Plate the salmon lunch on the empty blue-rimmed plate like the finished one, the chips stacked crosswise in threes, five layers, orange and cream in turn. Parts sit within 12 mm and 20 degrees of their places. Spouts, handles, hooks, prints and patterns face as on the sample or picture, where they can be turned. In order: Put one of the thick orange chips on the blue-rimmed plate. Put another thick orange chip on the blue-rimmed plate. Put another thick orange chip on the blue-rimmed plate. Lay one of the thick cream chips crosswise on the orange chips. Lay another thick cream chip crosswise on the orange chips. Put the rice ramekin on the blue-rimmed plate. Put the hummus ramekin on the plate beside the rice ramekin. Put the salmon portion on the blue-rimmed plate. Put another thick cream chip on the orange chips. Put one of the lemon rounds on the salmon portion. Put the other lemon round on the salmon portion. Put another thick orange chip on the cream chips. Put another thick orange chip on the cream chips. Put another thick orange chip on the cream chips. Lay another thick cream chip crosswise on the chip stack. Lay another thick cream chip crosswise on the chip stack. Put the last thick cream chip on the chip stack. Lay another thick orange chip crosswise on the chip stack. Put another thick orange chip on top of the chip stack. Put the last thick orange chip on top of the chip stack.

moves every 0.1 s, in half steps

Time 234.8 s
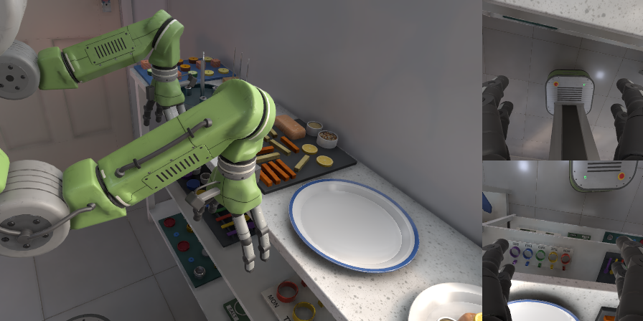C535 R506621359500600500434500575126t518426647i518574647m482574647r482426647e439584332 L463621445500600500566500425126t518574647i518426647m482426647r482574647e394573415

R498498500 L498498500
R507496495500502500500 L490500499
R520492488500504500500 L478500499500498500500
R543482477500510500500 L460502499500494500500
R565472468500518500500 L444502499500492500500
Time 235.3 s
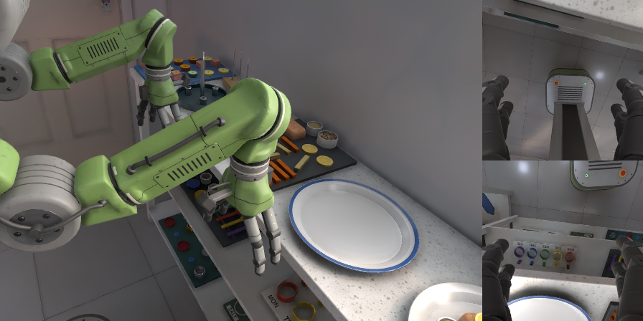C535 R512619356499600500438500578126t518426647i518574647m482574647r482426647e442583333 L458621445500600500568500427126t518574647i518426647m482426647r482574647e390573413

R582466460500524498500 L424504496500490500500
R593462454500526498500 L408504492500490500500
R595462450500526498500 L399506485500488500500e418512461
R597460450498528498500 L394506480500488502500e417514455
R599460453498528498500e552482501 L395508474500488502500e418510451
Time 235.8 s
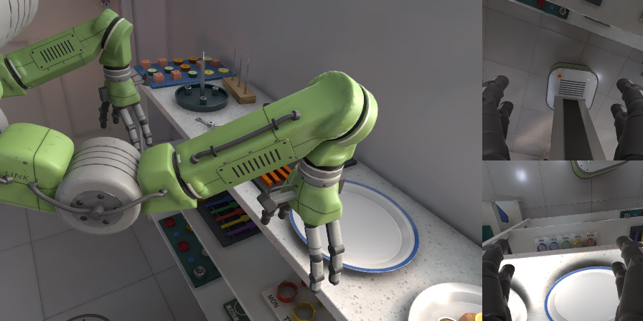C535 R536609344499600500458500591126t518426647i518574647m482574647r482426647e463575335 L434622442501600500575499434126t518574647i518426647m482426647r482574647e371576404

R601458453500528498500 L395508468500490502500
R599460453500528500500e584416489 L398508460500490502500e421516445
R599458451500528500500e582414487 L401508455500490502500
R599460453499528496500e585438485 L406508451500492502500
R599462453499528496500 L406510447499494504500
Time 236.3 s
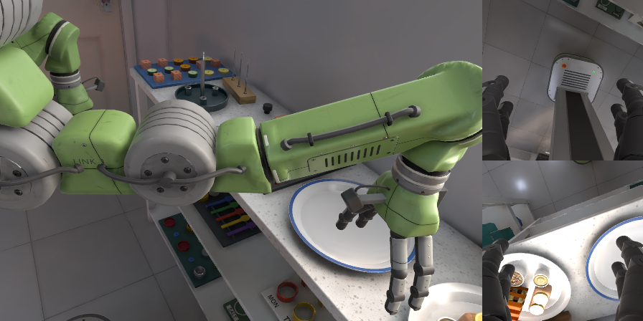C535 R562600332499600500481500598126t518426647i518574647m482574647r482426647e486558332 L410624431501600500580499440126t518574647i518426647m482426647r482574647e349578389

R599460453501528496500 L416506451
R599460453501528496500 L429506456
R597460454499526496500 L446506465
R592462458498526498500 L461506473
R575468466498522498500 L476504485
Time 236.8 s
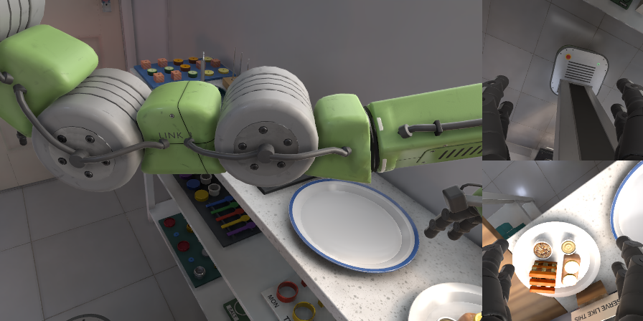C535 R587591320498600500504500600126t518426647i518574647m482574647r482426647e510544327 L396625421500600500581500441126t518574647i518426647m482426647r482574647e335578378

R554476477501514496500 Le495512495
R530486488501508496500 L494502499500498500500
hold
hold
hold
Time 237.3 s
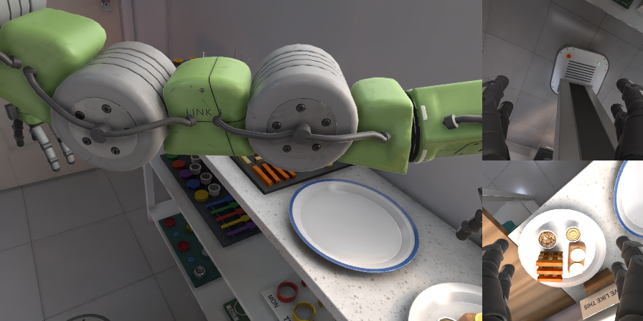C535 R593588317500600500509500600126t518426647i518574647m482574647r482426647e517537324 L395625421500600500581500442126t518574647i518426647m482426647r482574647e333579377

hold
hold
hold
L496500501
hold
hold
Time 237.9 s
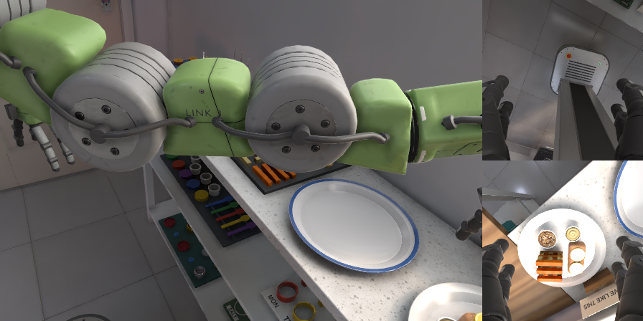C535 R593588317500600500509500600126t518426647i518574647m482574647r482426647e517538325 L395625421500600500581500442126t518574647i518426647m482426647r482574647e334578376

R494498501
R486500512498498500500t500506500i500494500m500494500r500506500
R474504527498496500500t500512500i500489500m500489500r500511500
R459508547498492502500t500511500i500489500m500489500r500511500
R445514563497488506500t500509499i500489499m500489499r500511499
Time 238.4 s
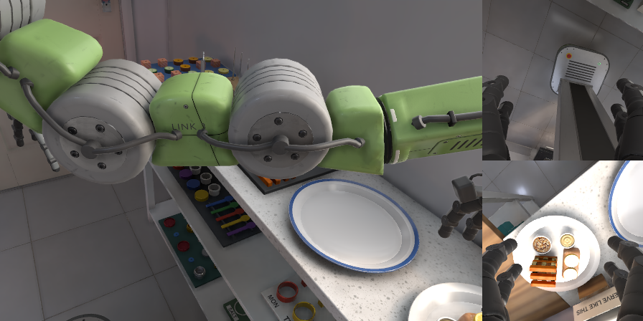C535 R587590324499600499505501600108t518438647i518562647m482562647r482438647e513542328 L395625421500600500581500442126t518574647i518426647m482426647r482574647e334578376

R431518578495484507500t500506500i500489500m500489500r500511500
R424520583495484507500t500505500i500496500m500496500r500504500e448528546
R422520585495484507500t500505500i500495500m500495500r500505500e442522543 Le502504500
R420522584495484507500t500501500i500498500m500498500r500502500
R419524582495484509500t500505501i500484500m500484500r500516500
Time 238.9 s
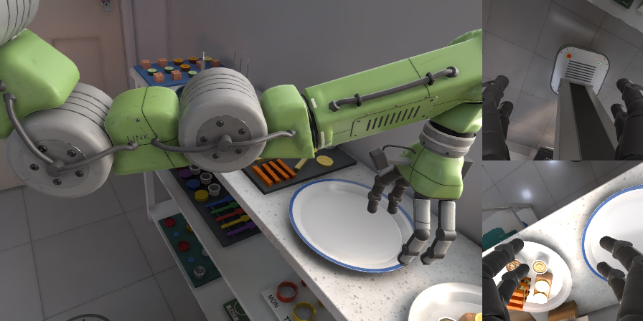C535 R570595343495600494492505600092t518445647i518553647m482553647r482447647e499550338 L395626421500600500581500442126t518574647i518426647m482426647r482574647e334579377

R419522580497484510500t500499500i500498500m500498500r500502500
R419522580497482510500t500502500i500497500m500497500r500503500e445504531
R417522578497482510500t500502500i500506500m500506500r500494500e446500529 Le502504498
R415520578497484510500t500502500e448502527
R413524575497484510500e450508526
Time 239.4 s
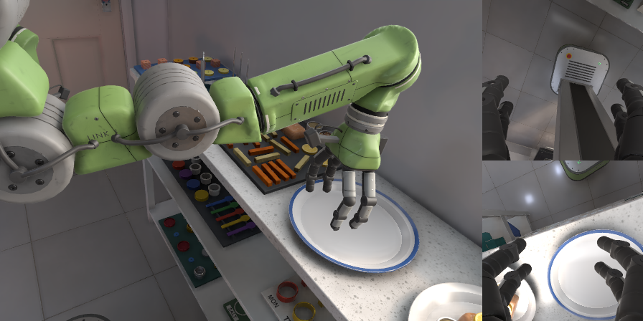C535 R548601365489599489476508597087t518448647i518551647m482551647r482449647e484553346 L395625421500600500581500441126t518574647i518426647m482426647r482574647e334580377

R413522575497484510500
R414524573497484510500
R412522571497484510500
R412522569497484510500
R410522569499484510500
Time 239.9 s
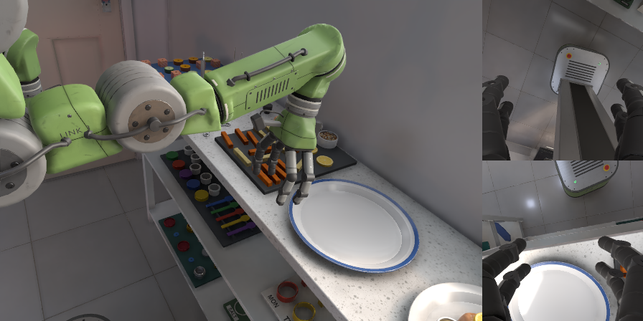C535 R526607383484597483461509592088t518448647i518552647m482552647r482448647e472555352 L394625421500600500581500442126t518574647i518426647m482426647r482574647e334579377

R410522567499484510500
R409522565499484510500
R409522565499486510500
R409522563499486510500
R407522562498484512500
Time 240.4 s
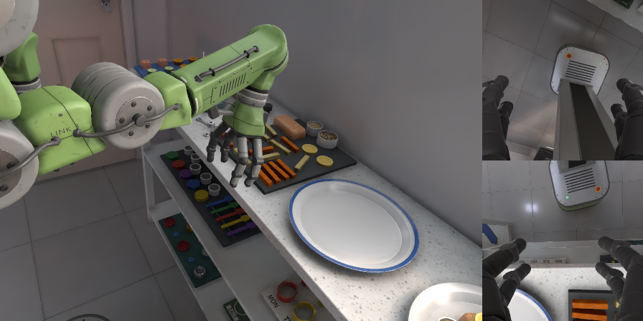C535 R505613398479596479450508586088t518448647i518552647m482552647r482448647e463558357 L394625421500600500581500442126t518574647i518426647m482426647r482574647e334579377

R405522560498484512500
R406522558501486510500
R406522556501486510500
R404522556500484512500e478506527 L498498498e500502500
R406520554500484512500e480502530
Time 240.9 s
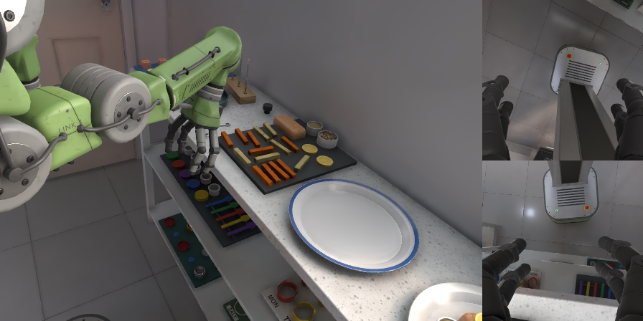C535 R480619414474593474437504578088t518448647i518552647m482552647r482448647e457561363 L394625421500600500581500442126t518574647i518426647m482426647r482574647e333579377

R411520549501488510500e480504528
R429516537501492508500e483504522
R450510524501494506500e488502515
R476504511e495500507
R494500503e498500502
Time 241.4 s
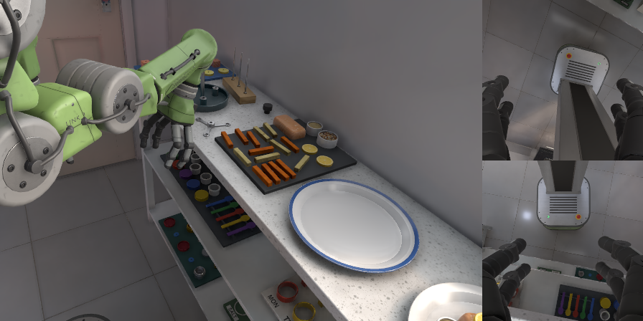C535 R464622422471591472432500573088t518448647i518552647m482552647r482448647e454561369 L394625421500600500581500441126t518574647i518426647m482426647r482574647e334580377

Re500500500
hold
hold
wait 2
R501498496
hold
